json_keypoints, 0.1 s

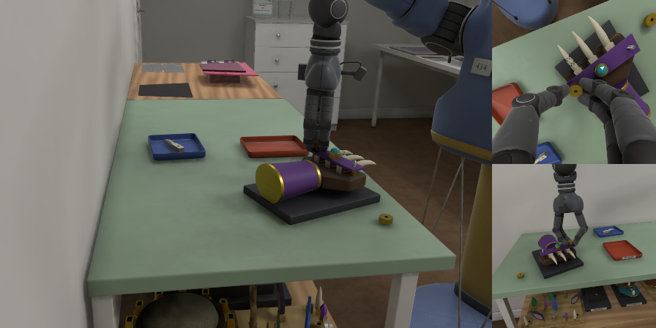R 716 -26 922, 0 0 -100, 68 73 -1, 14, tips 0 -19 177, 15 18 178, -15 18 178. Camera 1366 750 1225, -49 -80 -34, -86 51 3
{"arm": {"points": [716.8, -25.1, 1041.7, 704.5, -38.3, 921.8, 727.9, -13.1, 921.6], "thumb": [0.0, -18.6, 176.9], "index": [15.2, 18.4, 178.1], "middle": [-15.2, 17.9, 178.1]}}

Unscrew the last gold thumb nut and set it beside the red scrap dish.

{"arm": {"points": [717.2, -25.3, 1041.3, 713.8, -35.4, 921.4, 719.7, -16.3, 921.3], "thumb": [0.0, -7.7, 171.9], "index": [15.2, 10.4, 175.2], "middle": [-15.2, 10.9, 175.1]}}
